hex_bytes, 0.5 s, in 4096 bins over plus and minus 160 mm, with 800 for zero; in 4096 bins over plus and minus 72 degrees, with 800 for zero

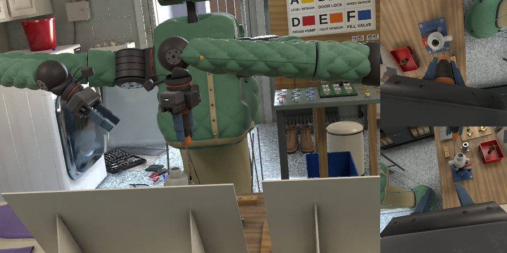R -259 341 1366, 70 71 -10, -14 0 -99, 55. L -57 368 1264, 0 100 1, 58 -1 81, 29. Camera 584, -3 27 96, 99 12 0

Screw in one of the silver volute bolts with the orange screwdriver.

8008008008008008007FB80D8078028077FEE7AFFF
